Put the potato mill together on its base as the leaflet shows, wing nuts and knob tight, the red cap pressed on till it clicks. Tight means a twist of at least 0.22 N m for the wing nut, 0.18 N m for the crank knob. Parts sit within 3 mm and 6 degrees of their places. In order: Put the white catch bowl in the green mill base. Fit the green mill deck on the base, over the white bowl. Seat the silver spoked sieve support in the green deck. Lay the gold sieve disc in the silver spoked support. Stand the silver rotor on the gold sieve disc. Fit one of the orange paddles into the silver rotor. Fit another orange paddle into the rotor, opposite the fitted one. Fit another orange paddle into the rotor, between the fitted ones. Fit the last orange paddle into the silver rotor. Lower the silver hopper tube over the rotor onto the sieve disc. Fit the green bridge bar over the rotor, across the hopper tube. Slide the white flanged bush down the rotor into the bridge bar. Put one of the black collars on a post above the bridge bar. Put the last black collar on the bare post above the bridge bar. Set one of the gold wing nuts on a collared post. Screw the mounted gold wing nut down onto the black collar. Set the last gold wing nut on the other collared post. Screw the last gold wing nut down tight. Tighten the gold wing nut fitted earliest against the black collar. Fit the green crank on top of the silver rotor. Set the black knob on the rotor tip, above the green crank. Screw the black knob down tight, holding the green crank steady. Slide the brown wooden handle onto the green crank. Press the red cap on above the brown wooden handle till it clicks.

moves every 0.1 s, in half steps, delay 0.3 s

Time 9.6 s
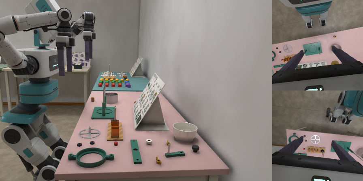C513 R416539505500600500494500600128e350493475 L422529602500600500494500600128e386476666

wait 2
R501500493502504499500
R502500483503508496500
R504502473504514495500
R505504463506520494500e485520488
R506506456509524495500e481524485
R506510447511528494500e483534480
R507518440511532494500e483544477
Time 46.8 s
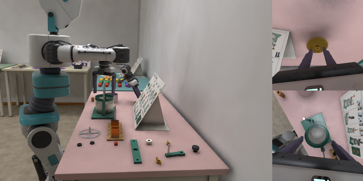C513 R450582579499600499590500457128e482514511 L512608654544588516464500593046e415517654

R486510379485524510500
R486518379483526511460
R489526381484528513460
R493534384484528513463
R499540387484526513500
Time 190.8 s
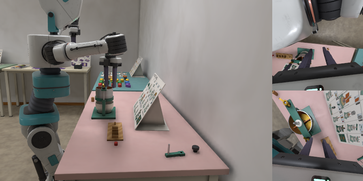C513 R463566558500600501588500452044e478502484 L394523612500600500464500593046e355468674

R471500504498490501500
R473500517498490501500
R476500524500490500500e506486533
R486500530500490500500e507490535
R500500534501492502500e506496533
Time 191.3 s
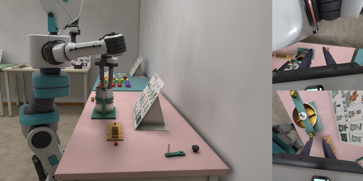C513 R457566555500600500592500461043e478502483 L395523612500600500464499593046e355468674

R508500532501492502500e505500527
R511500530502492499500
R511500530502490499500
R515500528500490500500
R524500519500492500500
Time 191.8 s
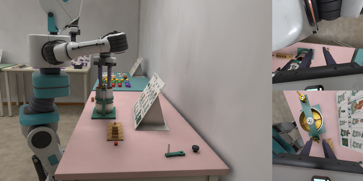C513 R455566562500600499595500469043e480500492 L394523612500600501464499593046e355468674

R530500509502492499500
R533500498502492499500
R531500490500490500500
R521500480500490500500
R510500472500492500500
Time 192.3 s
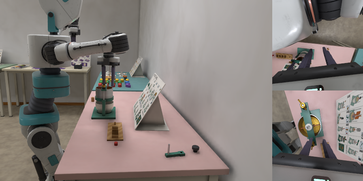C513 R460566568500600500597500478044e481501496 L394523612500600501464499593046e355468674

R503500471499492498500
R498502474499490498500
R496502475500490500500
R493500474500490500500
R485500476500490500500
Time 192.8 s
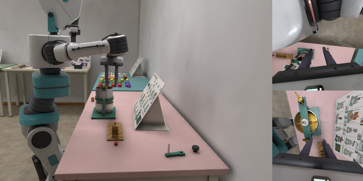C513 R464566564499600500599501485044e480502490 L394523612500600500464499593046e355468674

R476500485500490500500
R470500495498490501500
R468500503498492501500
R472500515498490501500
R478500527500490500500
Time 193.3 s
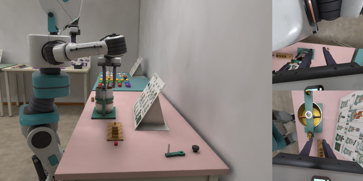C513 R462566558500600501600500494043e479503484 L395523612500600500464499593046e355468674

R487500532501490502500
R494500528501492502500
R499500519
hold
hold
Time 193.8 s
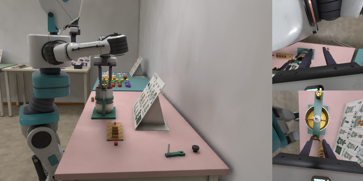C513 R455566562500600500600500505043e480502491 L394523612500600501464499593046e355468674

hold
hold
R499500512500496500500
R500500525500492500500
R507500530500490500500e502492529
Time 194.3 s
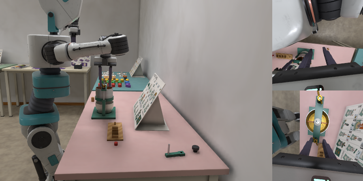C513 R455566564500600500600500506044e480502493 L394523612500600501464499593046e355468674

R515500528500490500500
R525500521502490499500
R530500509502492499500
R533500498500492500500
R530500489500490500500
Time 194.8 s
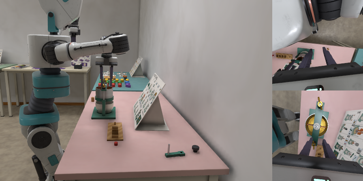C513 R456566570500600500599500513044e481501499 L394523612500600501464499593046e355468674

R519500481502490499500
R509500475502492499500
R507502474499492498500
R507502474497490499500
R501500472498490501500
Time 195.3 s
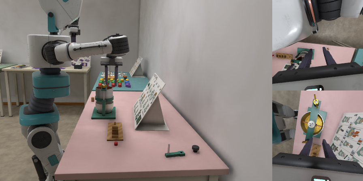C513 R463566570499600500598500521044e481503495 L394523612500600500464499593046e355468674

R493500474500490500500
R482500478500490500500
R474500484498490501500
R469500494498492501500
R465500503500490500500
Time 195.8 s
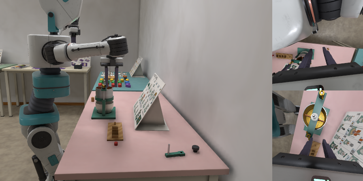C513 R464566562500600500595500531043e480504488 L395523612500600500464499593046e355468674

R472500515500490500500
R482500525500492500500
R486500530501492502500
R486500530501490502500
R489500531500490500500
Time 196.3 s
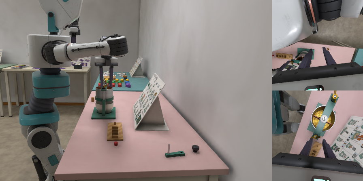C513 R457566561501600500592499539043e480503490 L394523612500600501464499593046e355468674

R494500532500492500500
R506500528500492500500e501492527
R518500525500490500500
R526500520502490499500
R530500514502492499500
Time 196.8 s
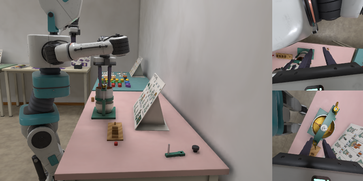C513 R453566569500600500588500547044e481503500 L394523612500600501464499593046e355468674

R529500498500492500500
R526500484500490500500
R518500479502490499500
R516500478501492497500
R515502476499490498500
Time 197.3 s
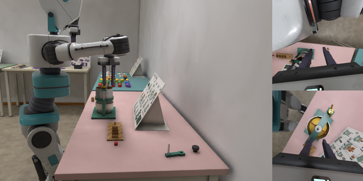C513 R460566573499600500584501555044e481503501 L394523612500600500464499593046e355468674

R514502475498490501500
R502500474500490500500
R489500474500490500500
R481500476500492500500
R474500480498492501500
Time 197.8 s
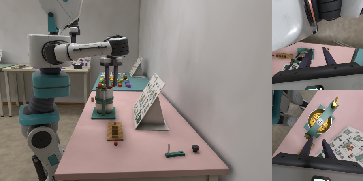C513 R464566567500600500579500562043e481504494 L394523612500600500464499593046e355468674

R469500494498490501500
R468500508498490501500
R470500516498490501500
R474500520500490500500
R477500521500492500500
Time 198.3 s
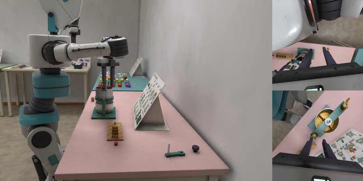C513 R459566563500600501573500568043e480504490 L395523612500600500464499593046e355468674

R478500523500492500500
R485502528500490500500
R493502526500492500500
R496500505
R494500480503498501500
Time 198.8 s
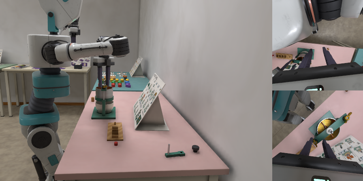C513 R452566568500600500566500575044e481504499 L394523612500600501464499593046e355468674

R504500464e495496457
R517502464500500500500
R514502479
R505500493
hold
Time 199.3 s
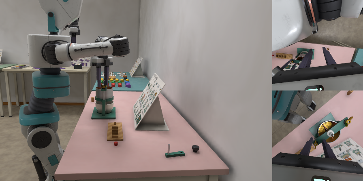C513 R451567566500600501563500578044e481503497 L394523612500600500464499593046e355468674

R500500500500500500464
hold
hold
hold
hold
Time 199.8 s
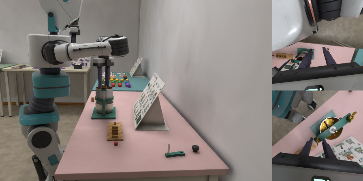C513 R453567564500600500563500578044e481504494 L394523612500600500464499593046e355468674

hold
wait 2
R500500500500530500500
R500500500500560500500
R500500500500568500500
R500500500500570500500
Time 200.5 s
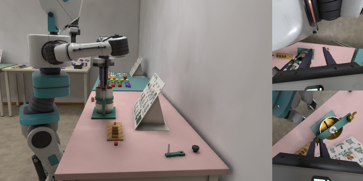C513 R453567564500600500563500578016e481504494 L394523612500600500464499593046e355468674

R500500500500570500500
R500500500500570500500e497486499
R501500502500570500500
R501500502500570500500
R501500502500570500500
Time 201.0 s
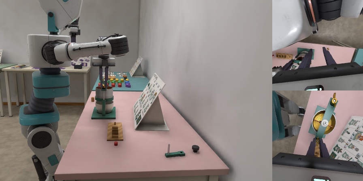C513 R453567564500600500597500526016e481502493 L394523612500600501464499593046e355468674

R500500500500570500500
R500500500500570500500
R500500500500570500500
R500500500500570500500e497486499
R500500500500570500500
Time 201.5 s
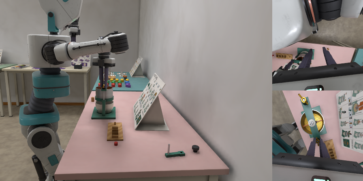C513 R453567564500600500592500460016e480500493 L394523612500600500464499593046e355468674

R500500500500570500500
R500500500500566500500
R500500500500542500500
R500500500500516500500
hold
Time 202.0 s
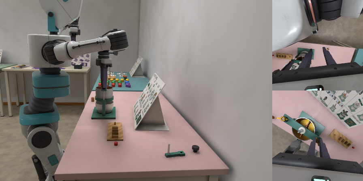C513 R453567564500600500548500412016e480497493 L394523612500600501464499593046e355468674

hold
R500500500500504500530
hold
hold
hold
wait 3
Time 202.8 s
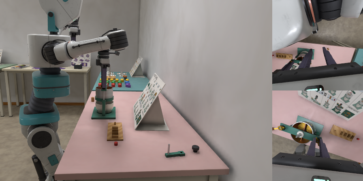C513 R453567564500600500531500405016e479497493 L394523612500600500464499593046e355468674

hold
hold
hold
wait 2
R500476500 L523504497500504500500
R501454497 L551510494500512500500
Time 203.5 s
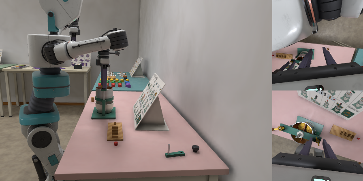C513 R453567564500600500530500405046e479497493 L394523612500600500464499593046e355468674

R510456481 L576526489500532500500
R522466464 L590540486499552498500
R538480439501500497500e480500424 L590546486499564498500
R552492418 L585546489499570498500
R560504407501500497500 L580544489499574498500e572532487
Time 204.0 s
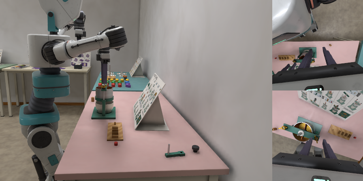C513 R454559561500600500530500405046e478494491 L407527610499600500482499598046e364468673

R568516405500502496500 L579546488499574498500e566532483
R570524406500502496500 L580550489501572497500
R572526410500502496500 L581554491501570497500
R576530412499502494500 L580560489499562498500
R578534416499500494500 L576562489499552498500
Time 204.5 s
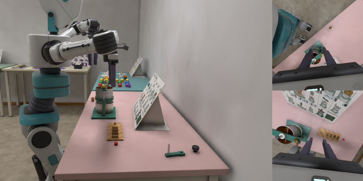C513 R469558540503600502530501405046e470500464 L428539607499600500541501591046e386476669

R578534416500500496500 L551556494501530497500
R578536416502502495500 L526546498501510497500e515518494
R578536416501502493500 L511530499
R578536416499502494500 L504518500
R579536418499502494500 L503510501
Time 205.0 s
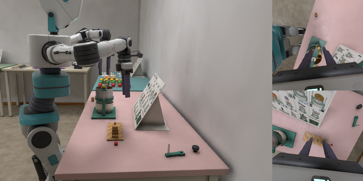C513 R492568514507600503529501404046e455510446 L448556605499600500581501559046e402489664

R579536418501502493500 L501506502
R578536416501502493500
R578536416501500493500 L500500500
R579536418
R579538418502502495500
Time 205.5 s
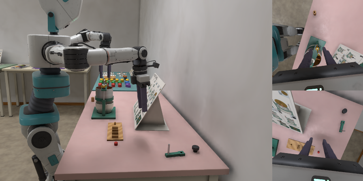C513 R513578490512599504527500404046e448514440 L449560605500600500581500559046e403490664

R578540420e527498517
R576544421499502494500e535496527 Le498496501
R571548433
R561548448
R540544470
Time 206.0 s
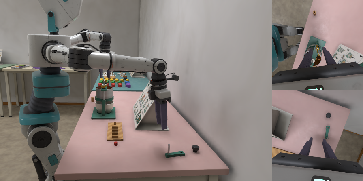C513 R534589467514599505527501404046e451515442 L449560604500600500581500559046e403490664

R525536487
R512520498
R505506502
hold
hold
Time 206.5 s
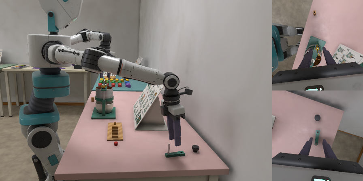C513 R545601456516599505526500404046e461517451 L449560605500600500581500559046e403490664

hold
hold
L499514498500504500500
L499526498500506500500
L499528498500504500500
L499522498
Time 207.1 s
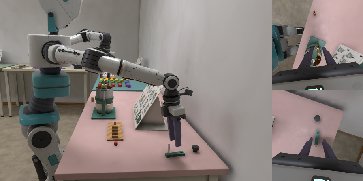C513 R546601456517599504526500403046e461517451 L449560605500600500581500559046e403490664

L500518500500502500500
L501514502
hold
L500502500
L499500498500500500462
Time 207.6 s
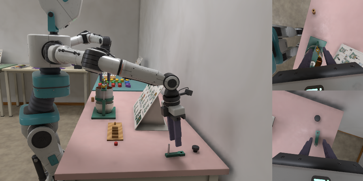C513 R546601456517599504526500403046e461517451 L449566604500600500583500556046e404493664

hold
hold
hold
hold
hold
L500500500
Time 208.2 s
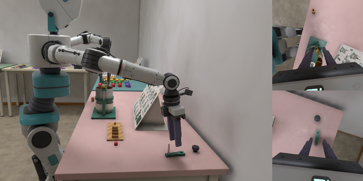C513 R546601456517599504526500403046e461517451 L448567604500600500583500556040e404494664

hold
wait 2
L500500500500530500500
L500500500500562500500
L500500500500572500500
L500500500500572500500e499506503
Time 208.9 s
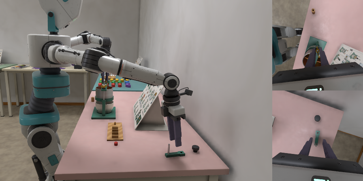C513 R546601456517599504526500403046e461517451 L449567604500600500585500553017e404494664

L500500500500572500500
L500500500500572500500
L500500500500572500500
L500500500500574500500e501506502
L500500500500574500500
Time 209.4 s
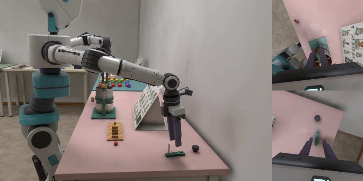C513 R546601456517599504526500403046e461517451 L449567604500600500599500488016e404497665

L500500500500570500500
L500500500500552500500
L500500500500534500500
L500500500500528500500
L500500500500526500500
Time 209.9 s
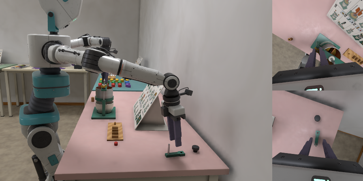C513 R546601456517599504526500403046e461517451 L449567604500600500571500430016e405499665

L500500500500526500500
L500500500500530500500
L500500500500546500500e500502500
L500500500500560500500
L500500500500542500500
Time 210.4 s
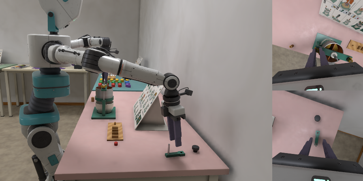C513 R546601456517599504526500403046e461517451 L449567604500600500552500415016e405501665

hold
L500500500500506500500
hold
hold
hold
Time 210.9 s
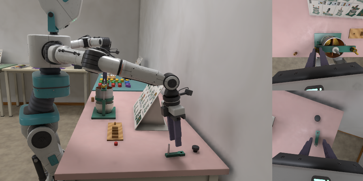C513 R546601456517599504526500403046e461517451 L449567604500600500524500403016e405502665

hold
L500500500500502500530
hold
hold
hold
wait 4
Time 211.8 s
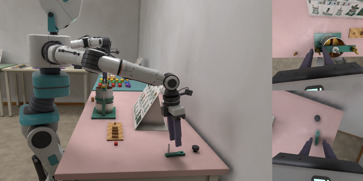C513 R546601456517599504526500403046e461517451 L449567604500600500523500403046e405502666

R497516504 L500476500
R497532506 L499452503e495472498
R500540504 L494438514e483466507
R505542502 L485432531e471468518
R505540502 L474426550e457472530
R506534503 L467424567e445476538
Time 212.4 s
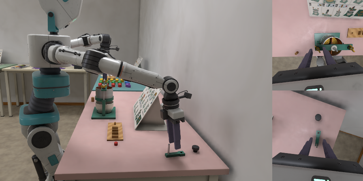C513 R545606457516599504526500403046e462518452 L448560605500600500523500403046e405499665

R505526502 L465430571e442476535
R504518500499500498462 L467438565e442472528
R502510499 L474452550e456476519
R500504500 L485466531e471478509
L494484514e485484501
